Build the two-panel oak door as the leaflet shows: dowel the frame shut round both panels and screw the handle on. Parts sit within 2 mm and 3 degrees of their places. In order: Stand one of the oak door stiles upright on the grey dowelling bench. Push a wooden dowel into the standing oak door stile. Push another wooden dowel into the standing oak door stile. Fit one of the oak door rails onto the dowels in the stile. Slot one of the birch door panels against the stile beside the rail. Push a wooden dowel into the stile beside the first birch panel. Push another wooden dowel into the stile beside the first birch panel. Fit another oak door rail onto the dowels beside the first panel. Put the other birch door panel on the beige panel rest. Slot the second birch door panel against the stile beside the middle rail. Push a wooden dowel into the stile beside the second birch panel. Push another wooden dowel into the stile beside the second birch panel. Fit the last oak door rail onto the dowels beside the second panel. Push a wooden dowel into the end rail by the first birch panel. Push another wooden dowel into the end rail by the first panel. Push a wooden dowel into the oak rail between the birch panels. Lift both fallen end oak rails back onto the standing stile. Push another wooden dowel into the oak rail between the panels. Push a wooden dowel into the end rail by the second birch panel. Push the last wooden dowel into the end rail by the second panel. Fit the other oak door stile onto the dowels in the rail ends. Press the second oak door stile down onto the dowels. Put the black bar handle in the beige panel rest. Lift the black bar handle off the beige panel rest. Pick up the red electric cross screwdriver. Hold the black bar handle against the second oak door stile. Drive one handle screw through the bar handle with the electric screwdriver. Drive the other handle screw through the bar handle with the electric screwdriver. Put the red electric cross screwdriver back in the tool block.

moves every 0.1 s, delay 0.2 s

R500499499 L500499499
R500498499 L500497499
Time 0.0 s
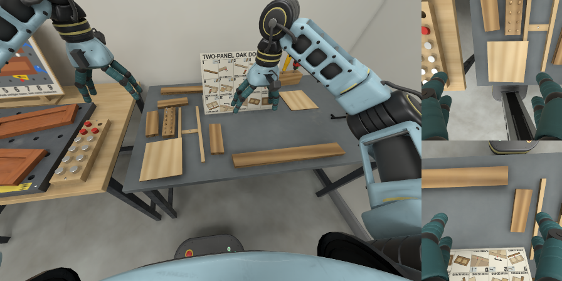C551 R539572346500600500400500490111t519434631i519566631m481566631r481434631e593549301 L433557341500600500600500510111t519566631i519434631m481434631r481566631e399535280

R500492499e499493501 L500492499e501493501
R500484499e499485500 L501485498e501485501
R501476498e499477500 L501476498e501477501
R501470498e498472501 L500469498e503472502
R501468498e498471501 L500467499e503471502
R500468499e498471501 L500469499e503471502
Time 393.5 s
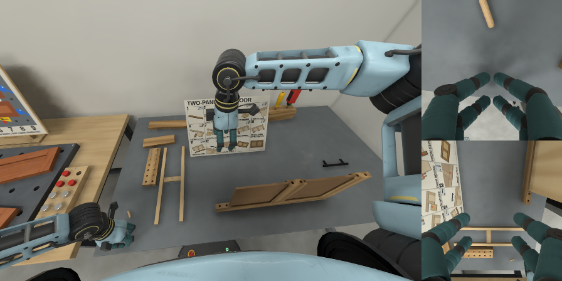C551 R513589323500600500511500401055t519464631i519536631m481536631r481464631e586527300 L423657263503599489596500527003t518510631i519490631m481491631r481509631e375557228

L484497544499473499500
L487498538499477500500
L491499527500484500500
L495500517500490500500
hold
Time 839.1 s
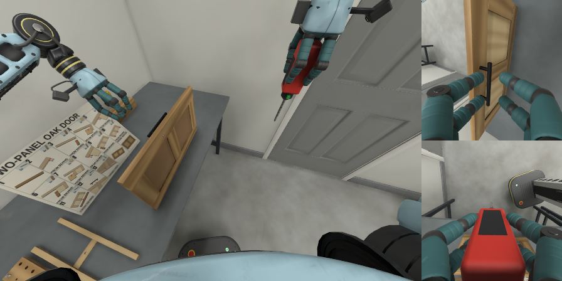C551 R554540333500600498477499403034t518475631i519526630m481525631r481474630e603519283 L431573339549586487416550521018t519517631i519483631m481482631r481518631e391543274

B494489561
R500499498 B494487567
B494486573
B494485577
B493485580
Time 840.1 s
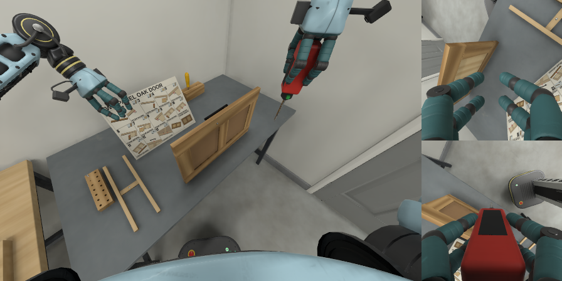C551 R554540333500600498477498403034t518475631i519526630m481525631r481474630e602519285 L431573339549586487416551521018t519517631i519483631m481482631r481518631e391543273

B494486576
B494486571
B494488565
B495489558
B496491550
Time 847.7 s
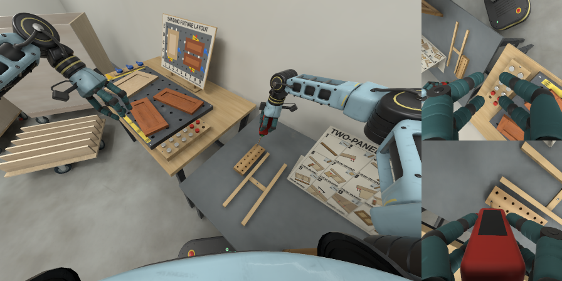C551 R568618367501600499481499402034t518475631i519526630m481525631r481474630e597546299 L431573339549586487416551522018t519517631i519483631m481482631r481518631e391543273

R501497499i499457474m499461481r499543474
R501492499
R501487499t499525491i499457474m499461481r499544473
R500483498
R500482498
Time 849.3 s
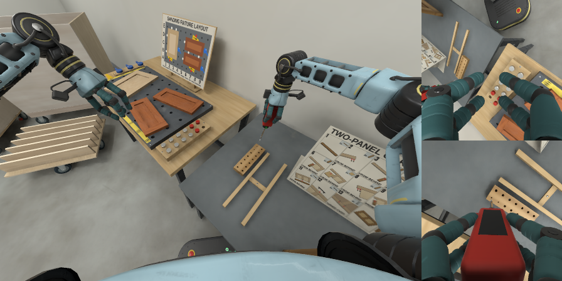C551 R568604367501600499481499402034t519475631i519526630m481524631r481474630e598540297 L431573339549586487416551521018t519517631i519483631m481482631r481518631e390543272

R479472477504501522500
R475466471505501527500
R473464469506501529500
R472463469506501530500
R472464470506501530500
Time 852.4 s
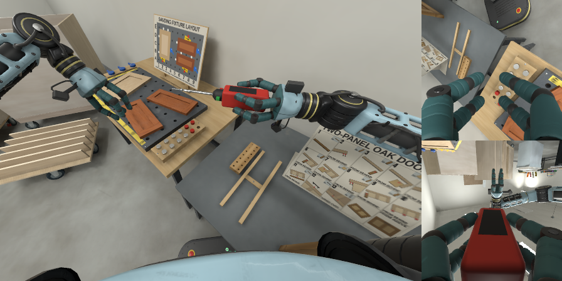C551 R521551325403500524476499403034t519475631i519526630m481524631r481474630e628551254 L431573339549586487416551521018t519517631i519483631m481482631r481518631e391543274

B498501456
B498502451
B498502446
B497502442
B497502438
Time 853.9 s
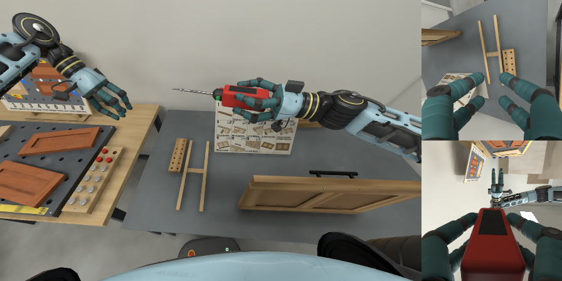C551 R521551325403500524476499403034t519475631i519526630m481524631r481474630e627551256 L431573339549586487416551521018t519517631i519483631m481482631r481518631e390543273

B497503412
B497503412
B497503412
B496502412
B496502413
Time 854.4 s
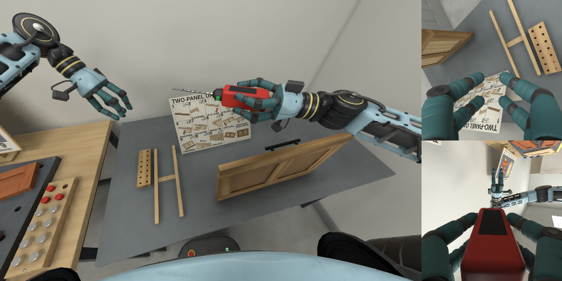C551 R521551325403500524476499403034t519475631i519526630m481524631r481474630e627551256 L431573339549586487416551521018t519517631i519483631m481482631r481518631e390543273

B496503414
B497503415
B497503417
B497503419
B496503422
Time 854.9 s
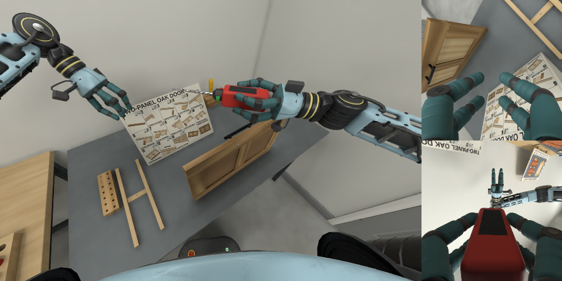C551 R521550325403500524476499403034t519475631i519526630m481524631r481474630e628551252 L431573339549586487416551522018t519517631i519483631m481482631r481518631e392543276

B497502425
B497502428
B497502431
B497502434
B498502438
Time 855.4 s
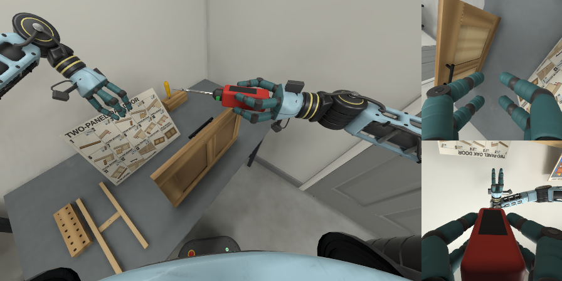C551 R521551325403500524476499403034t519475631i519526630m481524631r481474630e628551253 L431573339549586487416551521018t519517631i519483631m481482631r481518631e392543275

B498502443
B498502448
B498501452
B498501456
B498501462
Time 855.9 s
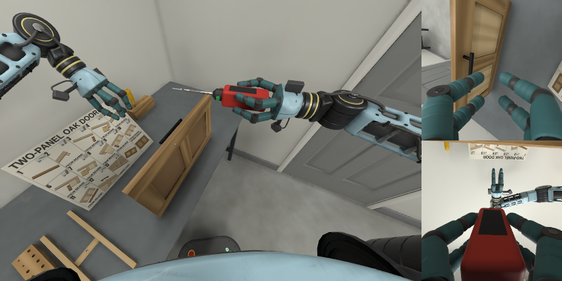C551 R521551325403500524476499403034t519475631i519526630m481524631r481474630e628551254 L431573339549586487416551521018t519517631i519483631m481482631r481518631e391543275

B499501467
B499501472
B499501477
B499501483
B499500489
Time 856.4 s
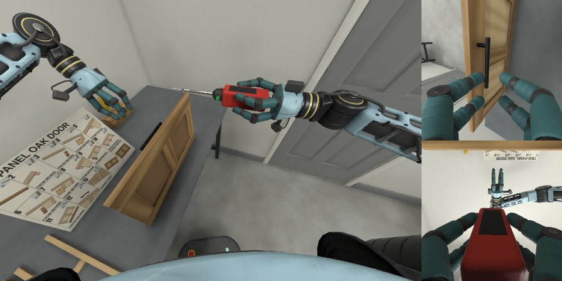C551 R521551325403500524476499403034t519475631i519526630m481524631r481474630e627551256 L431573339549586487416550521018t519517631i519483631m481482631r481518631e390543273

B500500494
hold
hold
hold
hold
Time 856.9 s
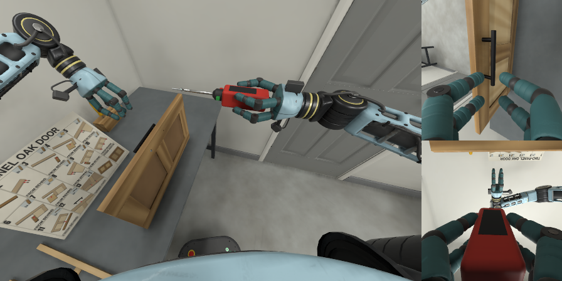C551 R521551325403500524476499403034t519475631i519526630m481524631r481474630e627551256 L431573339549586487416550521018t519517631i519483631m481482631r481518631e390543273

hold
hold
hold
R499503499 L502502500t500501500i500499500m500499500r500501500
R497523499 L510515505t500502500
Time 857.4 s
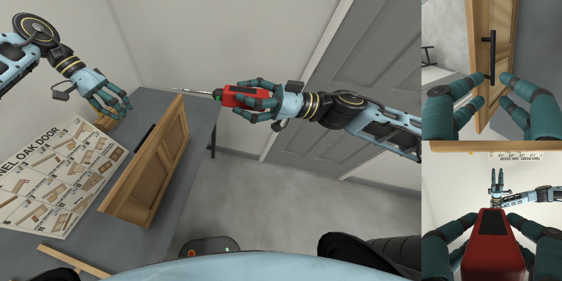C551 R521551325403500524476499403034t519475631i519526630m481524631r481474630e627551256 L431573339549586487416551521018t519517631i519483631m481482631r481518631e391543273

R495545500t499525491i501457474m501461481r501543473 L519529511
R494562501i501457474m501461481r501543473 L523537513i500499500r500501500
R494569501i501457474m501461481r501543473 L523536512501500501500
R493571501500501500500i501457474m501461481r501543473 L519531506
R491569500i501457474m501461481r501543473 L515524500
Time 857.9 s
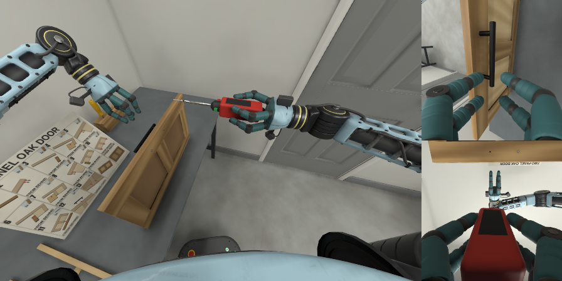C551 R520562326403500523477499403034t519475631i519526630m481524631r481474630e627552258 L436580343549586487416551521021t519519631i519482631m481481631r481519631e393546276

R488561500i501457474m501461481r501543473 L509515497
R485551501i501457474m501461481r501543473
R479537503i501457474m501461481r501543473e485520525
R476525504i501457474m501461481r501543473e485516524
R481513503i501457474m501461481r501543473
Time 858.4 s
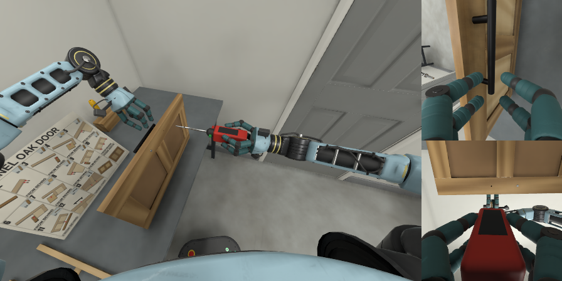C551 R515592327403499524476499403034t519475631i519526630m481524631r481474630e622563269 L442590344548587488416550522022t519519631i519481631m481481631r481519631e394549277

Ri501457474m501461481r501543473
Ri501457474m501461481r501543473
Ri501457474m501461481r501543473
Ri501457474m501461481r501543473
Ri501457474m502461481r501543473
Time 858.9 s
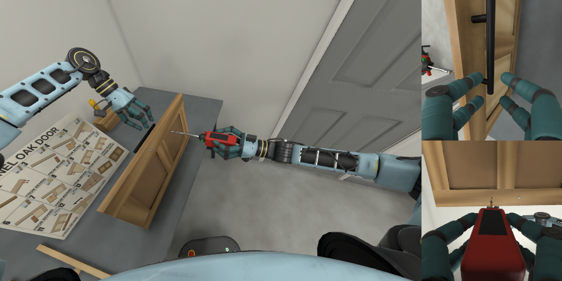C551 R509597328403500524476499403034t519475631i519526630m481524631r481474630e619565273 L442590344548587488416550522022t519519631i519481631m481481631r481519631e394549277

R498499500i501457474m502461481r501543473 L502503499
R494499500i501457474m502461481r501543473 L506510497
R491499500i501457474m502461481r501543473 L508513496
R489498500i501457474m502461481r501543473 L508513496
R490498500i501457474m502461481r501543473 L506510497
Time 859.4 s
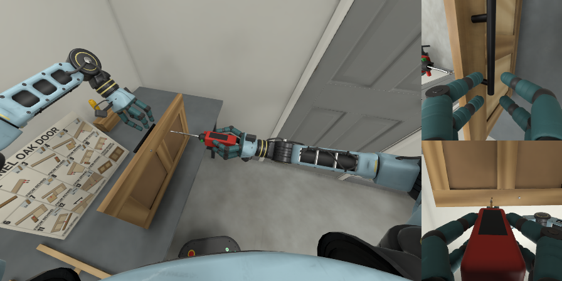C551 R509597328403500524476499403034t519475631i519526630m481524631r481474630e619565274 L443591344548587488416550522022t519519631i519481631m481481631r481519631e394549277

Ri501457474m502461481r501543473 L505508497
Ri501457474m502461481r501543473 L503505497
Ri501457474m502461481r501543473 L502503498
Ri501457474m502461481r501543473
R500499498i501457474m502461481r501543473
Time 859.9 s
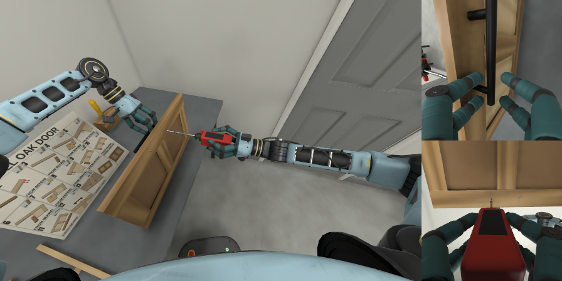C551 R506597329403500524476499403034t519475631i519526630m481524631r481474630e617567275 L445596343548587488416550522022t519519631i519481631m481481631r481519631e394551277

Ri501457474m502461481r501543473
Ri501457474m502461481r501543473
Ri501457474m502461481r501543473 L500499498t500494500i500505500m500504500r500495500
R498499499i501457474m502461481r501543473
R497499499i501457474m502461481r501543473 Lt500494500i500505500m500504500r500494500
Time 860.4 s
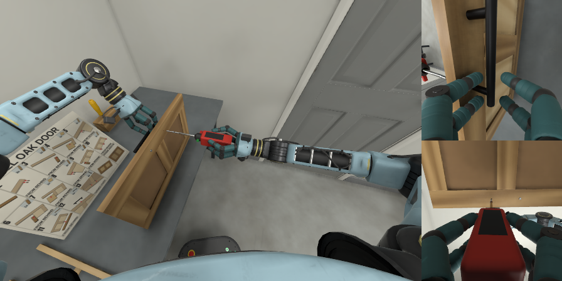C551 R505597329403500524476499403034t519475631i519526630m481524631r481474630e617567275 L445596343548587488416550522021t519519631i519481631m481481631r481519631e394551277

R496499499i501457474m502461481r501543473 Lt500494500i500505500m500504500r500494500
R496499499i501457474m502461481r501543473 Lt500494500i500505500m500504500r500494500
R496499499i501457474m502461481r501543473 Lt500499500i500501500m500504501r500494500
R497499499i501457474m502461481r501543473 Lt500494497i500510496m500508497r500491496
R498499499i501457474m502461481r501543473 Lt500483491i500526486m500524487r500476486
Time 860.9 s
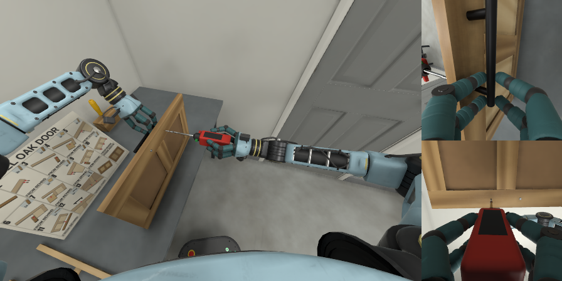C551 R504597329403500524476499403034t519475631i519526630m481524631r481474630e617567276 L445596343548587488416550522008t519511632i519486632m481486631r481512632e394551277

Ri502457474m502461481r501543473 Lt500474484i500538474m500536475r500464474
Ri502457474m502461481r502543473 Lt500473483i500540471m500538472r500462471
Ri502457474m502461481r502543473
Ri502457474m502461481r502543473
Ri502457474m502461481r502543473
Ri502457474m502461481r502543473
Ri502457474m502461481r502543473
Ri502457474m502461481r502543473
Ri502457474m502461481r502543473
Ri502457474m502461481r502543473
Ri502457474m502461481r502543473
Ri502457474m502461481r502543473 L500498499
Ri502457474m502461481r502543473
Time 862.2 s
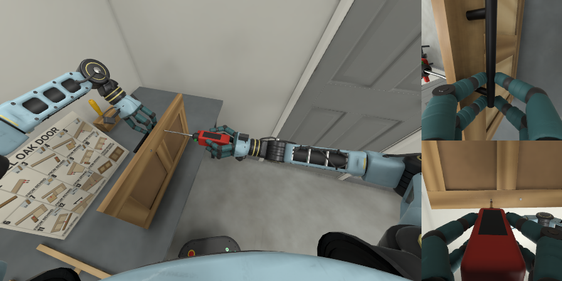C551 R503597329403500524476499403034t519475631i519526630m481524631r481474630e616568277 L446596343548587488416550522005t519509630i519488631m481488631r481509631e394551277

Ri502457474m502461481r502543473
Ri502457474m502461481r502543473
Ri502457474m502461481r502543473
Ri502457474m502461481r502543473
Ri502457474m502461481r502543473
Ri502457474m502461481r502543473
R499499499i502457474m502461481r502543473
R498499499i502457474m502461481r502543473
R497499500i502457474m502461481r502543473
R497499500i502457474m502461481r502543473
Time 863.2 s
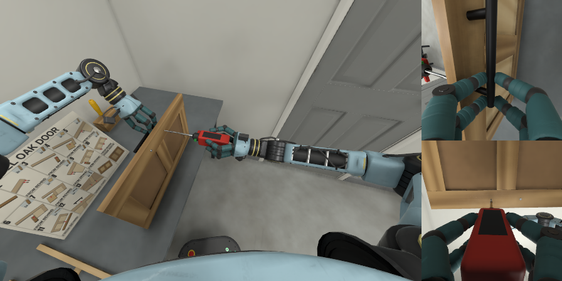C551 R503597329403500524476499403034t519475631i519526630m481524631r481474630e616568277 L446596343548587488416550522005t519509630i519488631m481488631r481509631e394551277

R496499500i502457474m502461481r502543473
Ri502457474m502461481r502543473
R497499499i502457474m502461481r502543473
Ri502457474m502461481r502543473
Ri502457474m502461481r502543473
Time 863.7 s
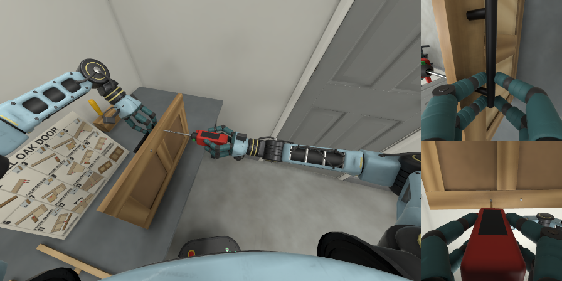C551 R502597330403500524476499403034t519475631i519526630m481524631r481474630e616568278 L446596343548587488416550522005t519509630i519488631m481488631r481509631e394551277

Ri502457474m502461481r502543473
Ri502457474m502461481r502543473
Ri502457474m502461481r502543473
Ri502457474m502461481r502543473 Lt500475485i500539471m500538472
R499499500i502457474m502461481r502543473
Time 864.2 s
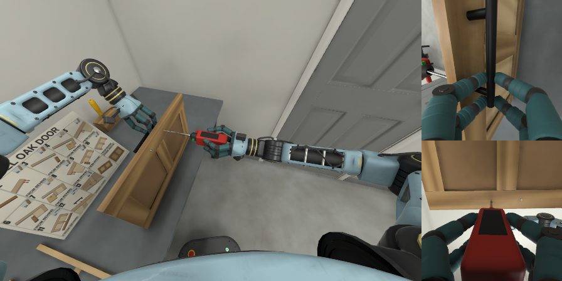C551 R501597330403500524476499403034t519475631i519526630m481524631r481474630e615569278 L446596343548587488416550522005t519509630i519488631m481488631r481509631e394551277

R498498500i502457474m502461481r502543473
R497498500i502457474m502461481r502543473
R496499500i502457474m502461481r502543473 L500499499
R495499500i502457474m502461481r502543473
R494499500i502457474m502461481r502543473
R494499501i502457474m502461481r502543473
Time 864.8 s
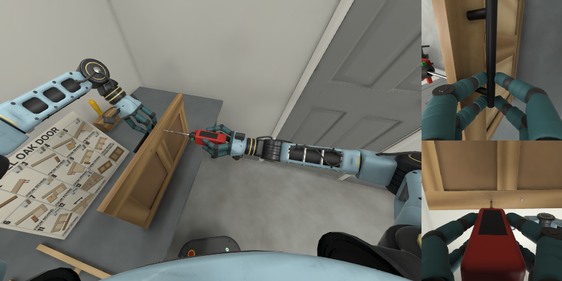C551 R500597330403500524476499403034t519475631i519526630m481524631r481474630e615569279 L446596343548587488416550522005t519509630i519488631m481488631r481509631e394551277

R494499501i502457474m502461481r502543473
Ri502457474m502461481r502543473 L501500499
R497499499i502457474m502461481r502543473
Ri502457474m502461481r502543473
R499499499i502457474m502461481r502543473 L502499499
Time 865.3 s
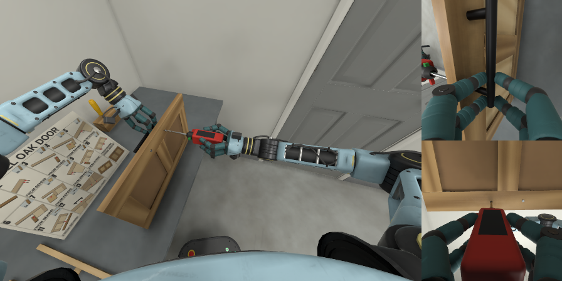C551 R498597331403500524476499403034t519475631i519526630m481524631r481474630e613570280 L446596343548587488416550522005t519509630i519488631m481488631r481509631e394551277

Ri502457474m502461481r502543473
Ri502457474m502461481r502543473
Ri502457474m502461481r502543474
Ri502457474m502461481r502543474
Ri502457474m502461481r502543474
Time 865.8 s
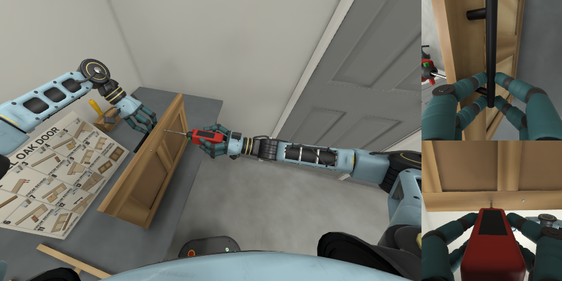C551 R498597331403500524476499403034t519475631i519526630m481524631r481474630e613570280 L446596343548587488416550522005t519509630i519488631m481488630r481509631e394551277

Ri502457474m502461481r502543474
Ri502457474m502461481r502543474
R498498499i502457474m502461481r502543474 L502499498
Ri502457474m502461481r502543474 L503499498m500538471
R497498499i502457474m502461481r502543474
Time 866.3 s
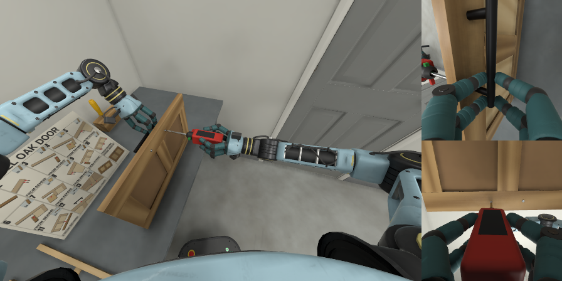C551 R498597331403500524476499403034t519475631i519526630m481524631r481474630e613570280 L446596343548587488416550522005t519509630i519488631m481488630r481509631e394551277

Ri502457474m502461481r502543474 L504500498
Ri502457474m502461481r502543474
Ri502457474m502461481r502543474
Ri502457474m502461481r502543474
Ri502457474m502461481r502543474
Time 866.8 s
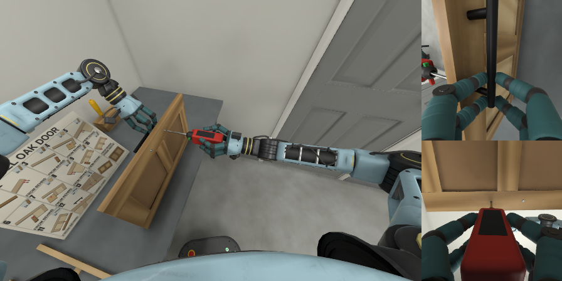C551 R498597331403500524476499403034t519475631i519526630m481524631r481474630e613570280 L446596343548587488416549522004t519510631i519489630m481489630r481510631e394551277

Ri502457474m502461481r502543474
Ri502457474m502461481r502543474
Ri502457474m502461481r502543474
R497499500i502457474m502461481r502543474
Ri502457474m502461481r502543474
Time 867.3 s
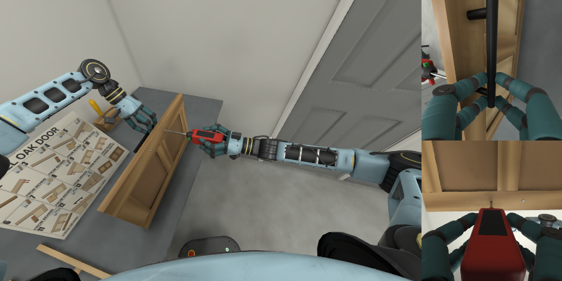C551 R498597331403500524476499403034t519475631i519526630m481524631r481474630e613570280 L446596343548587488416549522004t519510631i519489630m481489630r481510631e394551277

Ri502457474m502461481r502543474
Ri502457474m502461481r502543474 L503499498
R497498499i502457474m502461481r502543474
Ri502457474m502461481r502543474
Ri502457474m502461481r502543474
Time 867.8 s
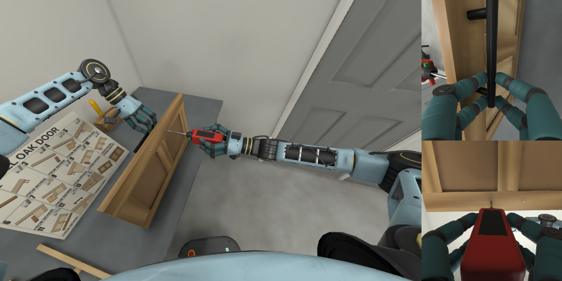C551 R498597331403500524476499403034t519475631i519526630m481524631r481474630e613570280 L446596343548587488416549522004t519510631i519489630m481489630r481510631e394551277

Ri502457474m502461481r502543474
Ri502457474m502461481r502543474
Ri502457474m502461481r502543474
Ri502457474m502461481r502543474
Ri502457474m502461481r502543474
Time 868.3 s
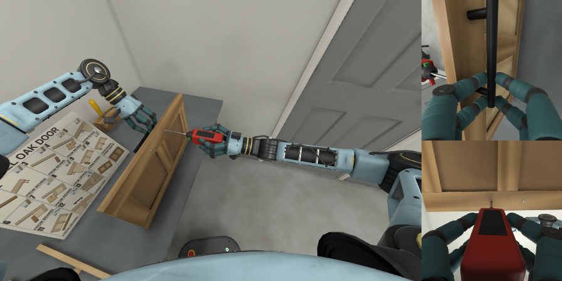C551 R498597331403500524476499403034t519475631i519526630m481524631r481474630e613570280 L446596343548587488416549522004t519510631i519489630m481489630r481510631e394551277

Ri502457474m502461481r502543474
Ri502457474m503461481r502543474
Ri502457474m503461481r502543474
Ri502457474m503461481r502543474
Ri502457474m503461481r502543474
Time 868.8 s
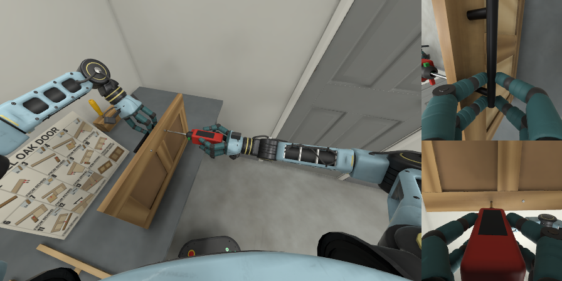C551 R498597331403500524476499403034t519475631i519526630m481524631r481474630e613570280 L446596343548587488416549522004t519510631i519489630m481489630r481510631e394551277

Ri502457474m503461481r502543474
Ri502457474m503461481r502543474
Ri502457474m503461481r502543474
Ri502457474m503461481r502543474 Li500537472r500462470
Ri502457474m503461481r502543474
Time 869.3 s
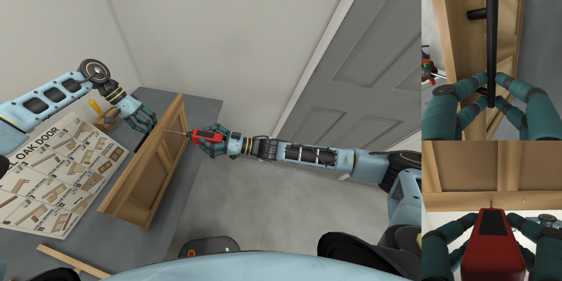C551 R498597331403500524476499403034t519475631i519526630m481524631r481474630e613571280 L446596343548587488416549522004t519510631i519489630m481489630r481510631e394551277

Ri502457474m503461481r502543474
Ri502457474m503461481r502543474
Ri502457474m503461481r502543474
Ri502457474m503461481r502543474
R497498499i502457474m503461481r502543474
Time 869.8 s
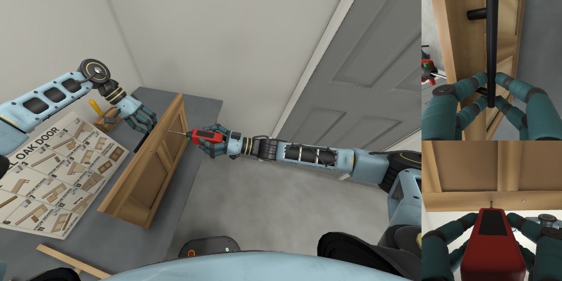C551 R497597331403500524476499403034t519475631i519526630m481524631r481474630e613571280 L446596343548587488416549522004t519510631i519489630m481489630r481510631e394551277

Ri502457474m503461481r502543474
Ri502457474m503461481r502543474
Ri502457474m503461481r502543474
R497499500i502457474m503461481r502543474
Ri502457474m503461481r502543474
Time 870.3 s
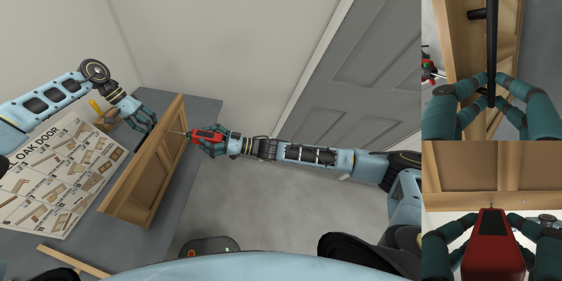C551 R497597331403500524476499403034t519475631i519526630m481524631r481474630e613571280 L446596343548587488416549522004t519510631i519489630m481489630r481510631e394551277

Ri502457474m503461481r502543474
R497498499i502457474m503461481r502543474
Ri502457474m503461481r502543474
Ri502457474m503461481r502543474
Ri502457474m503461481r502543474
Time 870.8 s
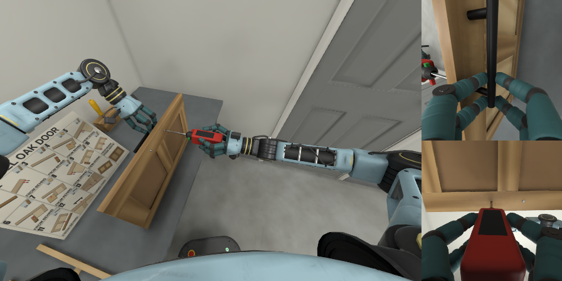C551 R497597331403500524476499403034t519475631i519526630m481524631r481474630e613571280 L446596343548587488416549522004t519510631i519489630m481489630r481510631e394551277

Ri502457474m503461481r502543474
Ri502457474m503461481r502543474
Ri502457474m503461481r502543474
Ri502457474m503461481r502543474
Ri502457474m503461481r502543474
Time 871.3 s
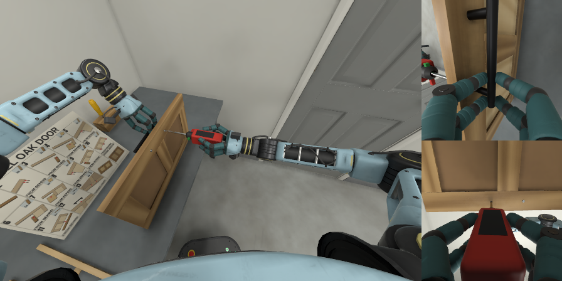C551 R497597331403500524476499403034t519475631i519526630m481524631r481474630e613571280 L446596343548587488416549522004t519510631i519489630m481489630r481510631e394551277

Ri502457474m503461481r502543474
Ri502457474m503461481r502543474
Ri502457474m503461481r502543474
Ri502457474m503461481r502543474
Ri502457474m503461481r502543474
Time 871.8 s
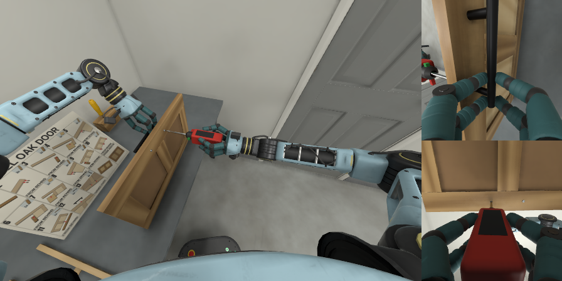C551 R497597331403500524476499403034t519475631i519526630m481524631r481474630e613571280 L446596343548587488416549522004t519510631i519489630m481489630r481510631e394551277

R497498499i502457474m503461481r502543474
Ri502457474m503461481r502543474
Ri503457474m503461481r503543474
R497499500i503457474m503461481r503543474
Ri503457474m503461481r503543474
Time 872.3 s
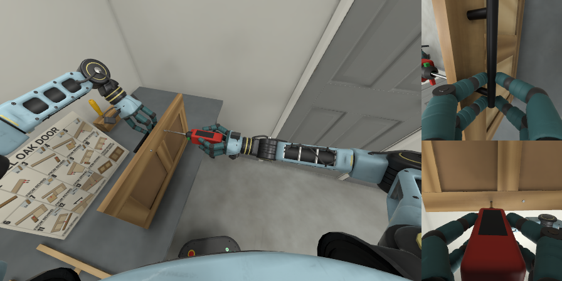C551 R497597331403500524476499403034t519475631i519526630m481524631r481474630e613571280 L446596343548587488416549522004t519510631i519489630m481489630r481510631e394551277

Ri503457474m503461481r503543474
R497498499i503457474m503461481r503543474
Ri503457474m503461481r503543474
Ri503457474m503461481r503543474
Ri503457474m503461481r503543474
